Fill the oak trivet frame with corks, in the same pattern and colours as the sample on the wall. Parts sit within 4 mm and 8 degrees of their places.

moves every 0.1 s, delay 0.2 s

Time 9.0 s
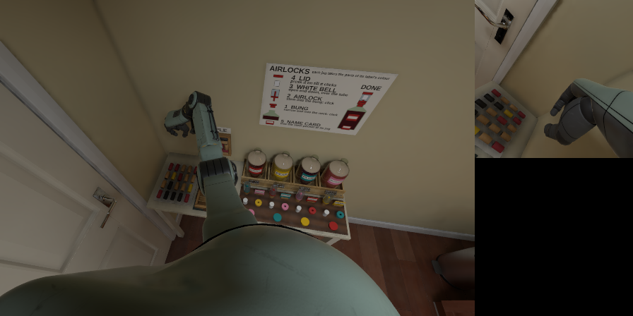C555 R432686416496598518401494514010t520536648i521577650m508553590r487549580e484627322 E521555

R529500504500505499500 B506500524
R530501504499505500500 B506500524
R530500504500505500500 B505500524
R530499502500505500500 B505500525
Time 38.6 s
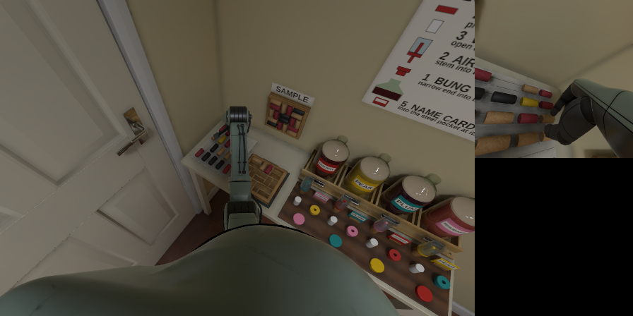C555 R494684417521597510457500590011t519535649i521577650m508553589r487548579e501649303 E521555

R484505520497482501500
R486506518497484500500
R487507515497487500500
R489508513498489501500
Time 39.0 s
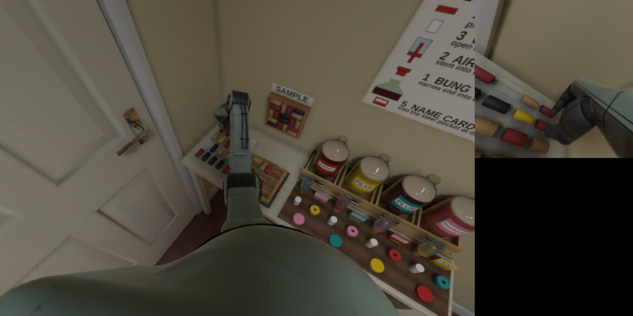C555 R485685428518598510430506571011t519535649i521577650m508553589r487548579e501635318 E521555

R492506509499492501500
R496504504500495500500
R498502501
hold
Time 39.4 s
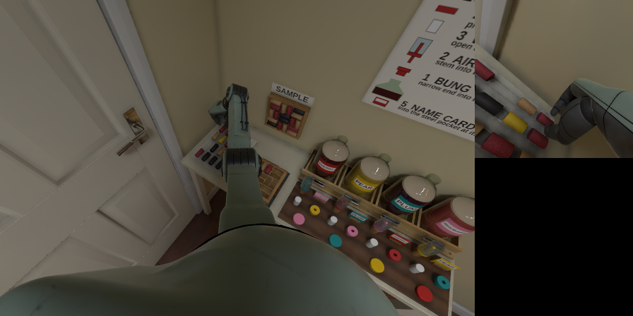C555 R480688433516598509419508558011t519535649i521577650m508553589r487548579e501622329 E521555

R500500500
hold
hold
R500507500
R500513500
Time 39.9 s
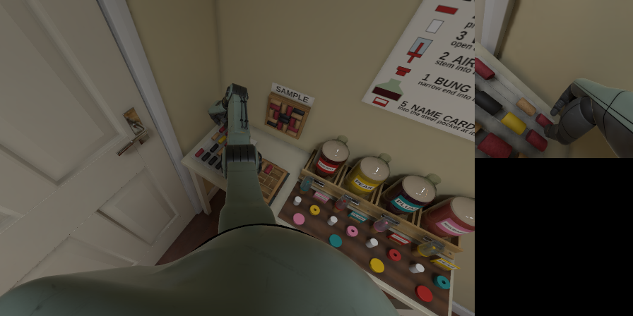C555 R480689434516598510418508556011t519535649i521577650m508553589r487548579e501620330 E521555

R500514500
R500510500
R500505500
hold
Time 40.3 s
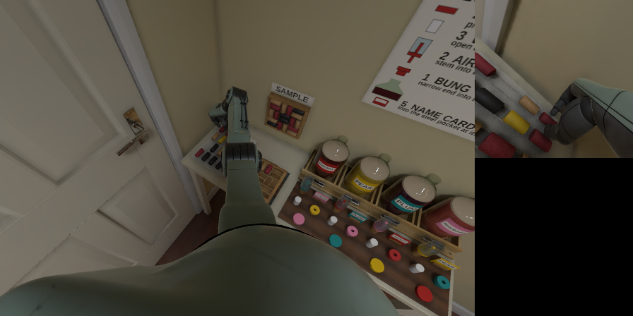C555 R480693434516598510418508556011t519535649i521577650m508553589r487548579e501619331 E521555

hold
Rt500501500i500498500
R500501500t500504500i501495500
Rt500505500i501495500
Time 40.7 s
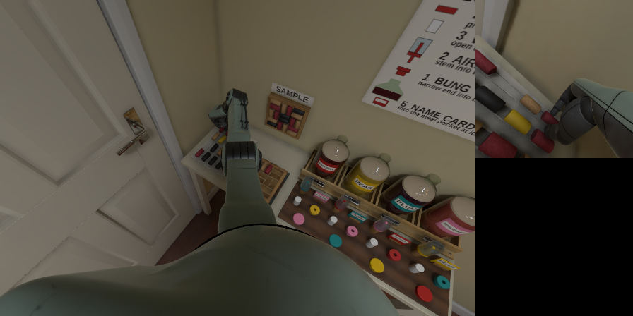C555 R480694434516598510418508556011t519535649i521577650m508553589r487548579e501619331 E521555

Rt500501500i500498500
Rt501504498i501495498m500500499r500500499
Rt501507497i501492497m500500496r500500496
R501496500t501507498i501493498
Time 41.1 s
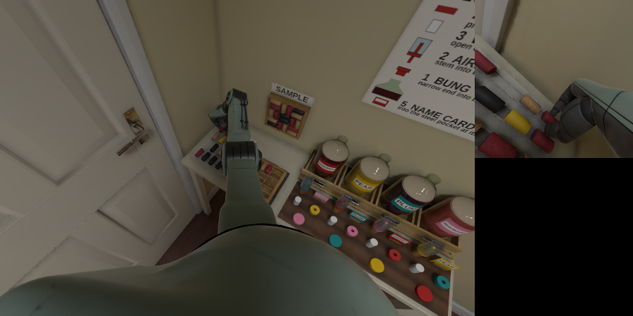C555 R480694434516598510418508556008t519536649i521575651m508553589r487548579e500618331 E521555

R501490499t501508498i501492498m500500496r500500496
R502484497500502500500m500500496r500500497
R504482494501505501500i501493498m500500496r500500497
R507485490502508501500m500500496r500501497
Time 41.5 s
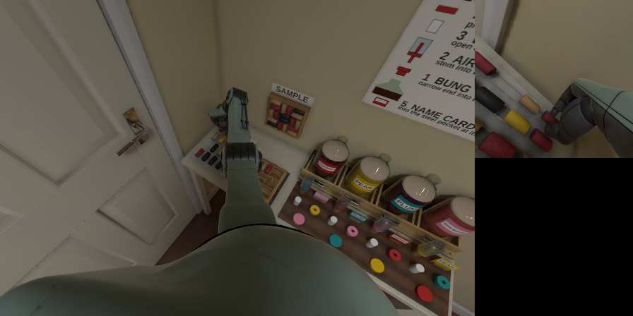C555 R480693434516598510418508556007t520537648i521574650m508553585r487548575e501620330 E521555

R510490486502511500500m500500496r500501497
R510493484502512500500
R510493484502512500500m500500497r500501497
R512495482503515501500t501508499m500501497
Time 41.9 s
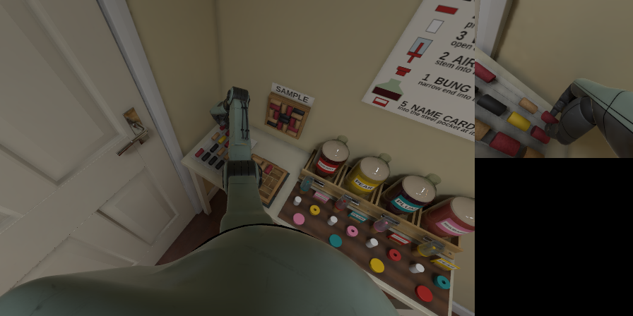C555 R483686430516598511425505566007t520537648i521573650m508553580r487549571e501632322 E521555

R516498477504519501500
R519501473504521500500r500502498
R521501469505524500500
R522501466506527501500
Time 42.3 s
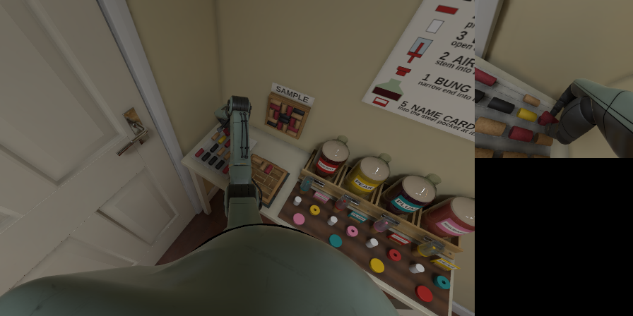C555 R488684421518598512442501582008t520537649i521573650m509554576r486550569e502644308 E521555

R523501465506528501500
R523500465505528501500
R523501465505528500500
R524501465506528500500
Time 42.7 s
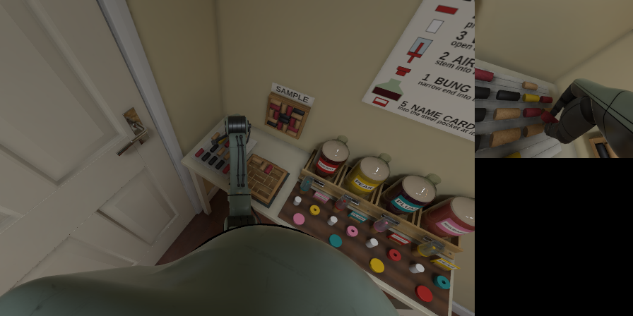C555 R498684407520597513478492597008t520537649i521574650m509554576r486552567e501657289 E521555

R524501465506528500500
R523501466505528500500
R521502469505526500500
R519504473504522500500
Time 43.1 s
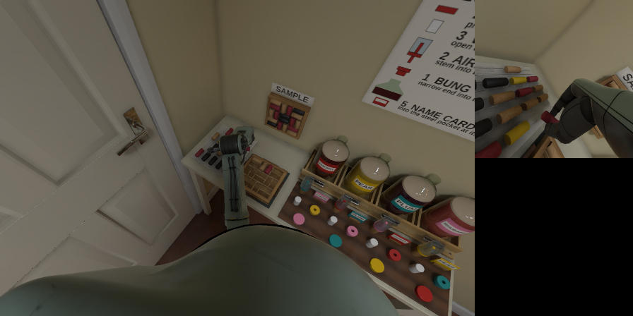C555 R509684391524596513520482596008t520537649i521574650m509554576r486552567e500663273 E521555

R514508480503516500500
R509511487502511500500
R504511494500506499500t501506498i501494498
R501511498499502499500t500504499i500496499m500499501r500499502
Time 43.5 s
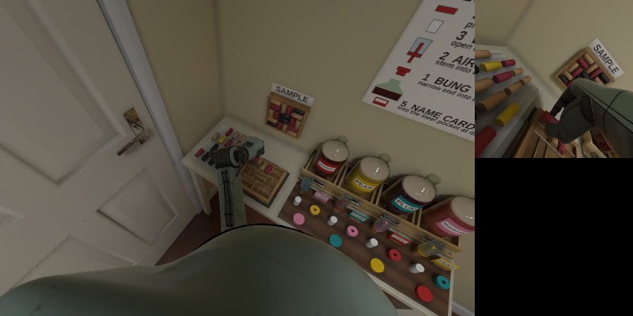C555 R517685379526596512550476584008t520537649i521574650m509554576r486552567e500665264 E521555

R500508499i500497499m500499503r500499503
R501504499m500499504r500498504
Rm500500504r500499503
hold
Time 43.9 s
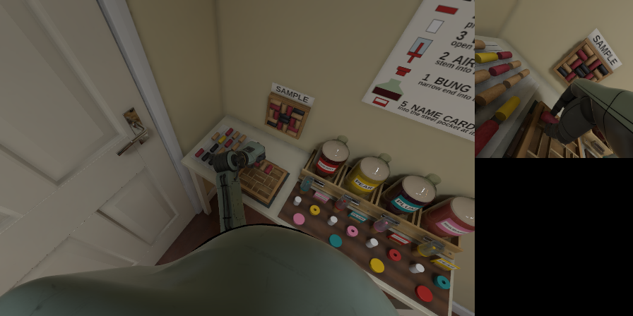C555 R518690377527596510554476581008t519537649i521574650m509553577r487551569e500665262 E521555

hold
hold
Rm500500501r500500501
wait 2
R500501500t500502500i500498500
Rt500501500i500499500m500500499r500500499
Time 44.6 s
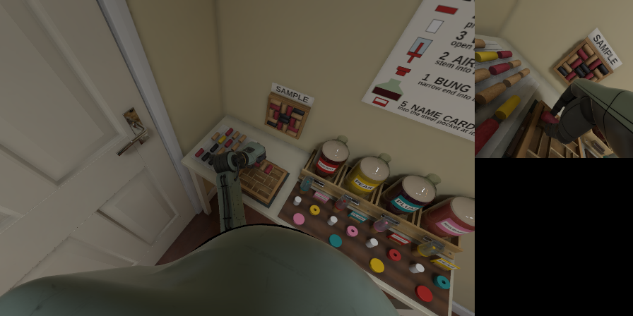C555 R518690377527596510554476581008t519537649i521574650m509553582r486550572e500666262 E521555

R500501500t500499500i500501500
hold
Rt500499500i500502500
Rt500499500
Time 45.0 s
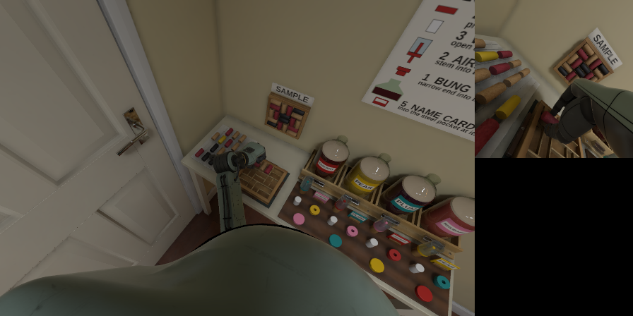C555 R518690377527596510554476581009t519536649i521575650m509553581r487550572e500666262 E521555

Rt500497500i499504500
Rt500498500
Ri499504500
hold
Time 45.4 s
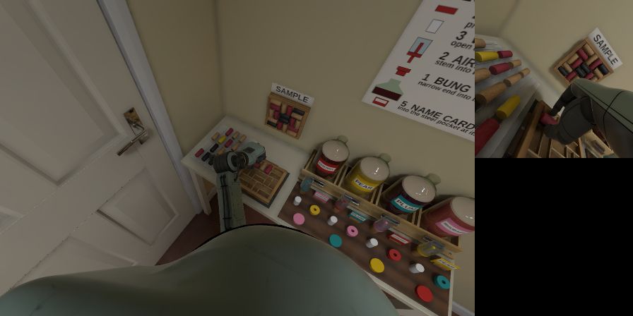C555 R518690377527596510554476581012t519534649i521577650m509553581r487550571e500666262 E521555

Rt501502500i500501501m499499509r500498508
R500498500t501504499i500498499m499499508
R500494500t501508498i501493498m499500504r500499504
R497490502500498500500t500501500i500498500m500501502r500500502
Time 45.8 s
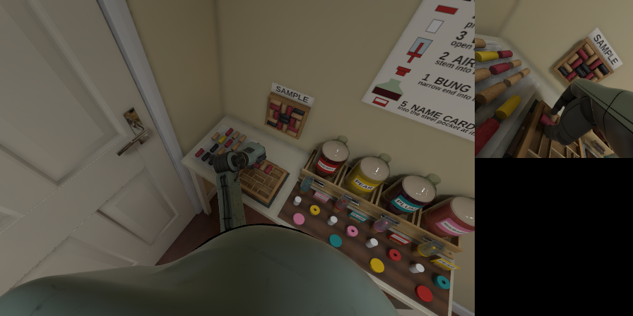C555 R518690377527596510554476581013t519534649i520579650m508552585r487549575e500666262 E521555

R493488504499494500500
R484489508496485499500r500500502
R476490513494477499500m500500501
R471493516494472499500t500499500
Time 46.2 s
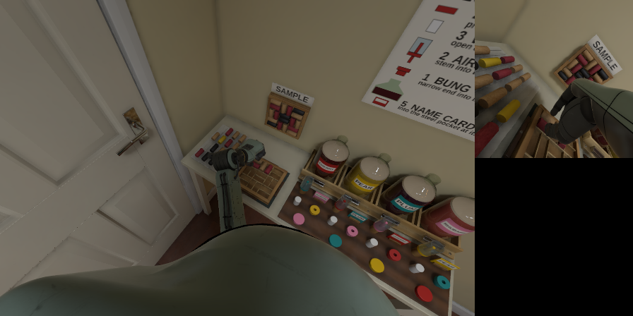C555 R515686379527596511548477585009t519537649i521577650m508553589r487548579e500665263 E521555

R469497517494470499500
R468500517493469500500
R468499517493469500500
R468500517493469500500
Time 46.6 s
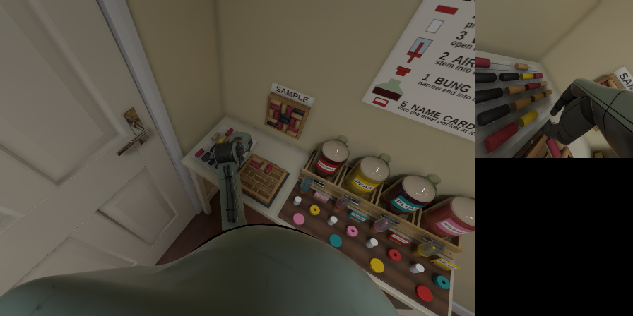C555 R502684386525596512508486599010t519536649i521577650m508553589r487548580e500664268 E521555

R468500518494469500500
R469500518494470500500
R469500517493470500500
R469502517493470500500
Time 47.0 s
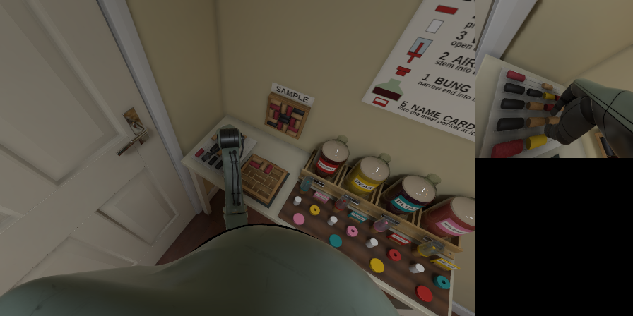C555 R488684393521597512462497592011t519535649i521577650m508553589r487548580e500661279 E521555

R470505516494472500500
R476508513495477500500
R482510509496483500500
R488508505497489500500
